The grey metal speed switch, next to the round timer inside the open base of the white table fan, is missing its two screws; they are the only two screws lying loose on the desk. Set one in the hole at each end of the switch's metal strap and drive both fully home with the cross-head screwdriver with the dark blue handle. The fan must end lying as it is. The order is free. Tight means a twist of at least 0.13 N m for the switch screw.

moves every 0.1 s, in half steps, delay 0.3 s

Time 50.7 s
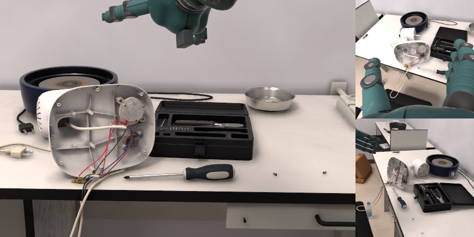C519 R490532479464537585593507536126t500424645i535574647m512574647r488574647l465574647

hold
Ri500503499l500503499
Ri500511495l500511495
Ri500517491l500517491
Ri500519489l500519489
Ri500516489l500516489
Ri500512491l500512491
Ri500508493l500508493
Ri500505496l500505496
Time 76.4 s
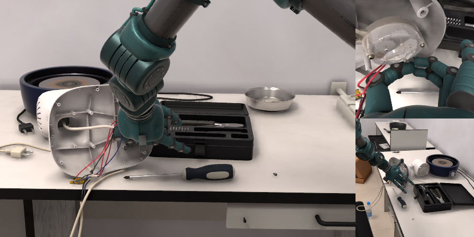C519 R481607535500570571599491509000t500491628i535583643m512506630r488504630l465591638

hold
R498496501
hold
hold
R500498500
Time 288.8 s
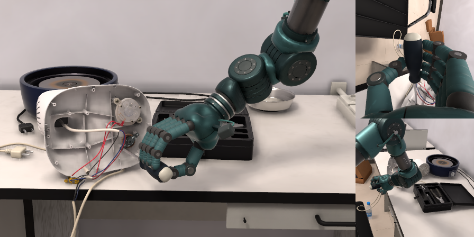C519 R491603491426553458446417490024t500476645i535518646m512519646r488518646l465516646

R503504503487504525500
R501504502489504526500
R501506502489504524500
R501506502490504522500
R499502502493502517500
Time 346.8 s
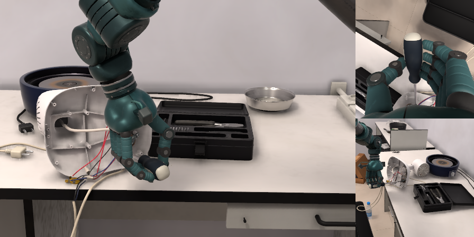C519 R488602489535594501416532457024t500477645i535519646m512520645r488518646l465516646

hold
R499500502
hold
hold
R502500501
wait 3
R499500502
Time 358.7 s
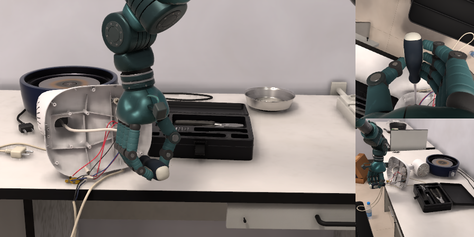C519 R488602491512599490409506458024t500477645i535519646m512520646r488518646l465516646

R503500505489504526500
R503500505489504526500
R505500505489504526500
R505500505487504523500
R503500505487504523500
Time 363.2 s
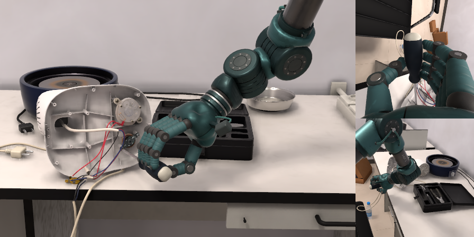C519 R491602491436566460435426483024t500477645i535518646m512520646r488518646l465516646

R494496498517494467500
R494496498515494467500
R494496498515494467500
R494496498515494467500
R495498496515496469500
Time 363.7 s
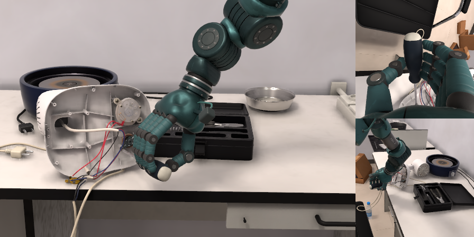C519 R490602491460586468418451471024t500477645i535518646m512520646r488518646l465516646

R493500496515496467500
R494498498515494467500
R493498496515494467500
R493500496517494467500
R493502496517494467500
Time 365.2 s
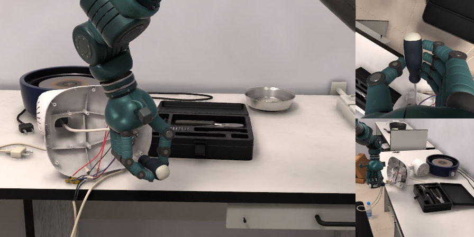C519 R488602490535594501416532457024t500477645i535518646m512520646r488518646l465516646

R502496501
R501496502
R499500504
hold
R499500502
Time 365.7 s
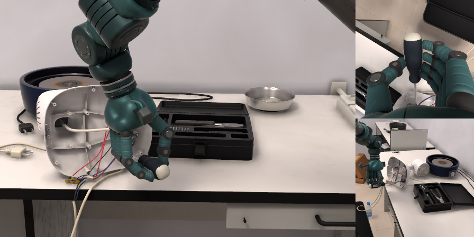C519 R488601490535594501416532457024t500477645i535518646m512520646r488518646l465516646

hold
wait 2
R499500502
hold
R499500502
hold
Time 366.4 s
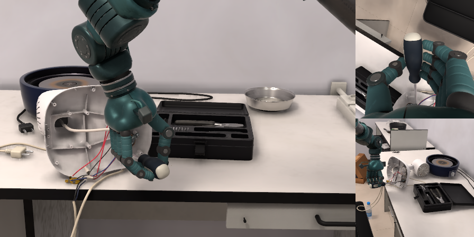C519 R488601490535594501416532457024t500477645i535518646m512520646r488518646l465516647

R499500504498502506500
R501500504495502511500
R503500505494502515500
R501498504494502515500
R501498504493504517500
R503498505491504518500
R503498505490504522500
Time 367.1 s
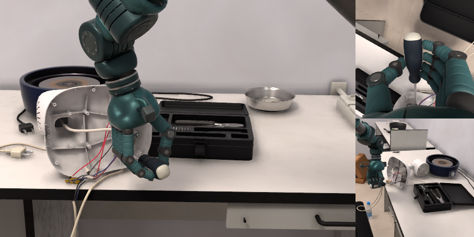C519 R488602491529596498413525457024t500477645i535518646m512520646r488518646l465516647

R503500505489504524500
R503498505489504526500
R503498505489504526500
R503498505489504526500
R503500505489506526500
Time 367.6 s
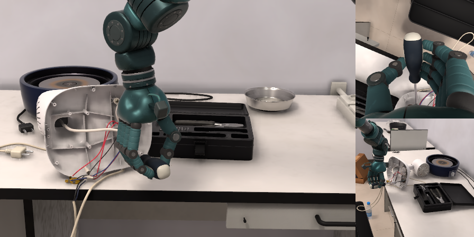C519 R488602491512599489409506458024t500477645i535519646m512520646r488518646l465516647

R503500503487504525500
R503500503487504525500i500488496m500485494l500490496
R505500505489504526500
R505500505489504524500
R503500505489504524500
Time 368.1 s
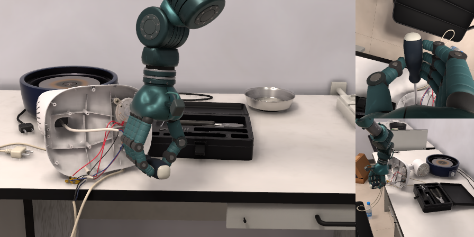C519 R489601491488597479409480463024t500477645i535519646m512520646r488518646l465516646

R503502503489504526500
R503502503489504526500
R503502505487504525500
R503502505487504525500
R503502505489506526500
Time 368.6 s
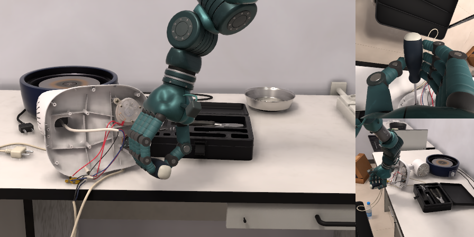C519 R490602491469591471414461468024t500477645i535519646m512519646r488518646l465516646

R503502503489506526500
R503502503489504524500
R505502505489504524500
R503502503489504526500
R503502503489504526500
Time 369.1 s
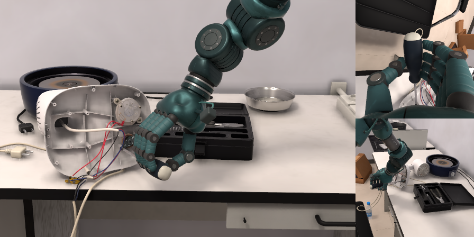C519 R490602492450579464423440476024t500477645i535519646m512519646r488518646l465516646

R503504503489504526500
R503504503489504526500
R501504502489504526500
R501504502487504523500
R501502502489504524500
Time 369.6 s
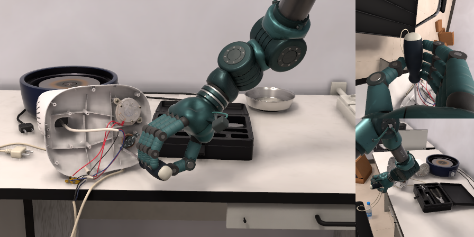C519 R491603492434563459437424484024t500477645i535519646m512519646r488518646l465516646

R503504503489504526500
R503506503489504526500
R501504502489506526500
R499504502489506526500
R501504502489504526500
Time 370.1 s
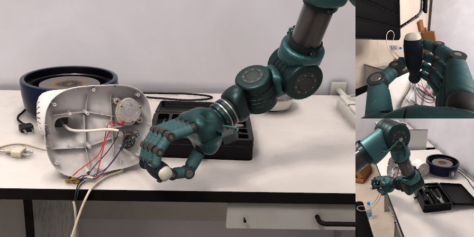C519 R491603492421543457454411494024t500477645i535519646m512519646r488518646l465516646

R501504502489504524500
R501502502491502516500
hold
hold
R499500502
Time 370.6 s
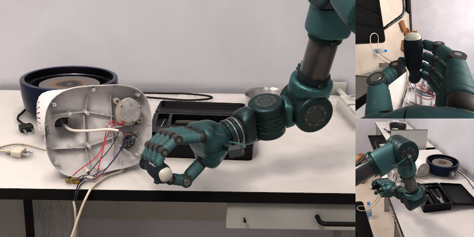C519 R491604492413522456474404505024t500477645i535519646m512519646r488518646l465516646

hold
hold
hold
R500500500
R501498496
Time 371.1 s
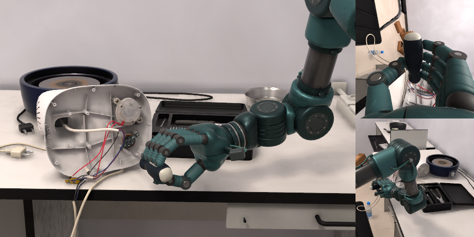C519 R492604492413521456475403505024t500477645i535519646m512519646r488518646l465516646

R501498496
R501498496501500498500
R499498498506498487500
R498494499513496477500
R498492499515494469500
R498494499515494467500
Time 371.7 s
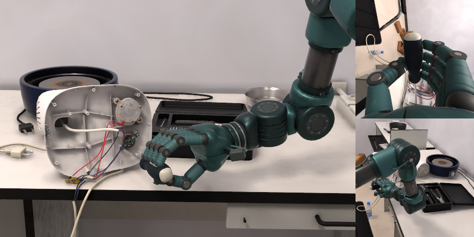C519 R492604491413524456471404504024t500477645i535519646m512519646r488518646l465516646

R496494499515494467500
R496494501515496467500
R496494499515496467500
R496494499515494467500
R496494499515494467500
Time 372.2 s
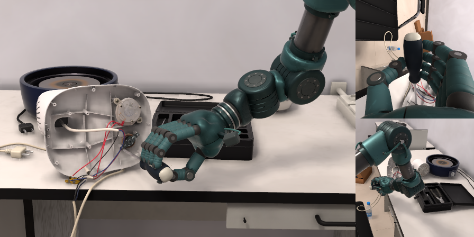C519 R491603491427553458446417490024t500477645i535519646m512519646r488518646l465516646

R496494499515494467500
R494494498515494467500
R494494498517494467500
R494496498517496467500
R494496498515496467500
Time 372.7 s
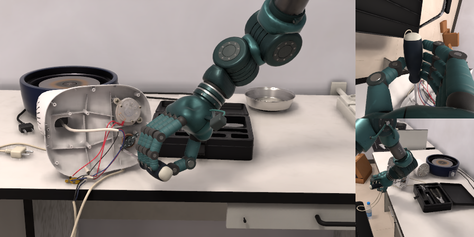C519 R491602491446575462427436478024t500477645i535519646m512519646r488518646l465516646

R494496498515494469500
R492496498515494469500
R493498496515494467500
R495498496515496467500
R494498498515494467500
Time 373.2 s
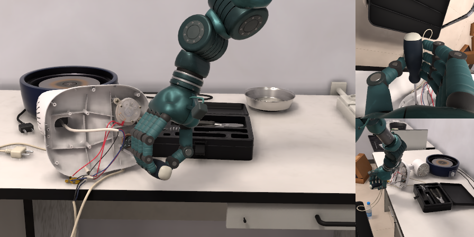C519 R490602491471592472413463467024t500477645i535519646m512519646r488518646l465516646

R494498498515494467500
R493500496517494467500
R493502496517494467500
R493502496515494467500
R492502498515494467500
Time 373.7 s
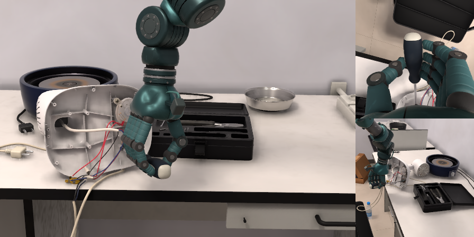C519 R489601491504599485409497460024t500477645i535519646m512519646r488518646l465516646

R494502498515494467500
R493502496515494469500
R495502496510498480500
R499502498
hold
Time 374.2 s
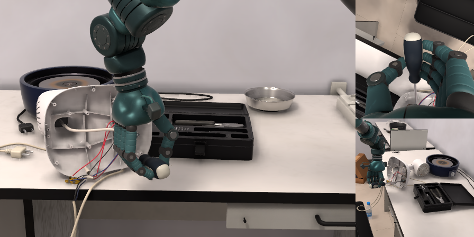C519 R488601490529596498413526457024t500477645i535519646m512519646r488518646l465516646

hold
hold
hold
R498502499
R498502501
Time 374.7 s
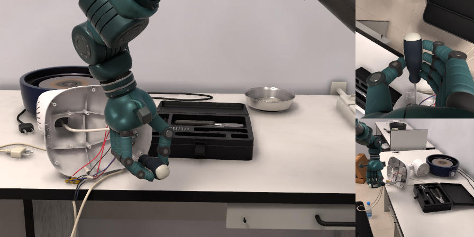C519 R488601490535594500415532457024t500477645i535519646m512519646r488518646l465516646

hold
hold
R499500502
hold
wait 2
R499500502
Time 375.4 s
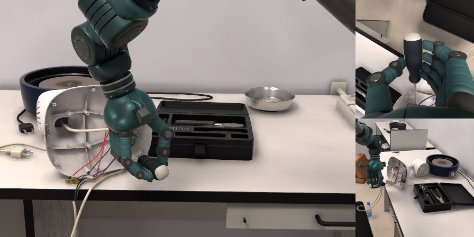C519 R487602490535594501415532457024t500477645i535519646m512519646r488518646l465516646

R499500504
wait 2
R499498504498500506500
R501498504495500511500
R503498505494502515500
R501500504494502515500
R501500504493502517500
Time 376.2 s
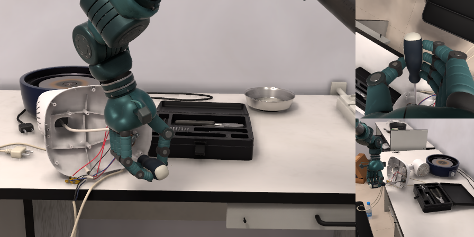C519 R488602491532595499414529457024t500477645i535519646m512519646r488518646l465516646

R501498504491504518500
R503496505490504522500
R505498505489504524500
R505498505489504526500
R503500505489504526500
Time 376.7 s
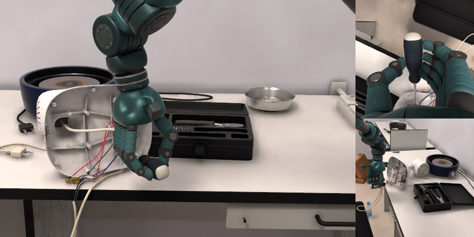C519 R488602491518598492410513458024t500477645i535519646m512519646r488518646l465516646

R503500505489504526500
R503498505489504526500
R503498505489504526500
R503500505487506525500
R503500505487504525500
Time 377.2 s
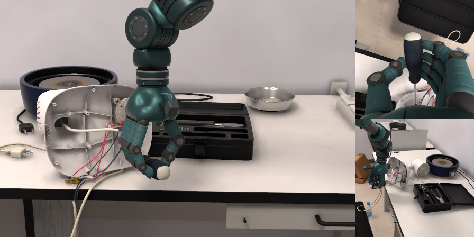C519 R489602491497598483409490460024t500477645i535519646m512519646r488518646l465516646

R503500505489504526500
R503500503489504526500
R505502504489504526500
R503502505489504526500
R503502505489504524500
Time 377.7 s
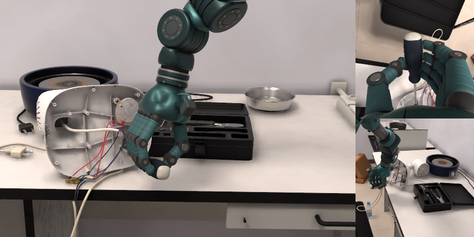C519 R489602491473592473413465467024t500477645i535519646m512519646r488518646l465516646

R503500505489504524500
R503500505489504526500
R503502503489504526500
R503502503487504525500
R503502505487504525500
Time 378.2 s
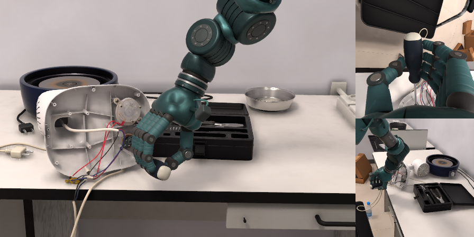C519 R490602492456583466420447473024t500477645i535519646m512519646r488518646l465516646

R503504503489504526500
R503504503489504526500
R503504503489504526500
R503502503489504524500
R503502503489504524500
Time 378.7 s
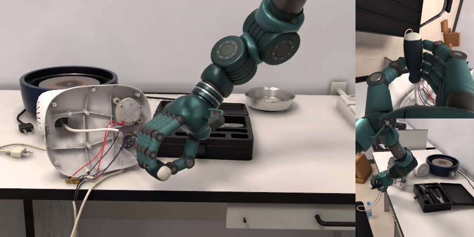C519 R490603492438568461433428482024t500477645i535519646m512519646r488518646l465516646

R503504503489504526500
R501504502489504526500
R501504502489504526500
R501504502489504524500
R503504503487504525500
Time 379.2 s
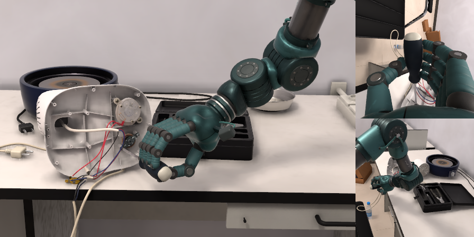C519 R491603492423548457451413492024t500477645i535519646m512519646r488518646l465516646

R501504502487504525500
R501504502489504526500
R501504502489504524500
R499502502494504515500
hold
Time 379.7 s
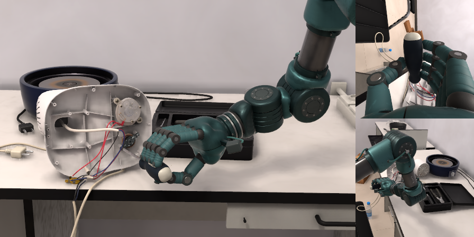C519 R491604492414526456470405503024t500477645i535519646m512519646r488518646l465516646

R499500502
R501500502499500502500
hold
R499500502
hold
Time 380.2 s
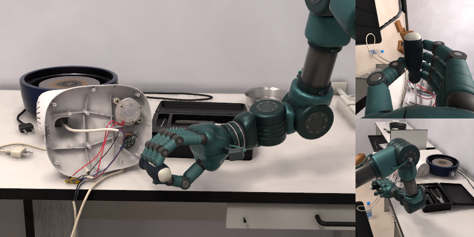C519 R491604492412521457474403505024t500477645i535519646m512519646r488518646l465516646

hold
R501498498
R501498496
hold
R501498498502498492500
R500496500509496482500
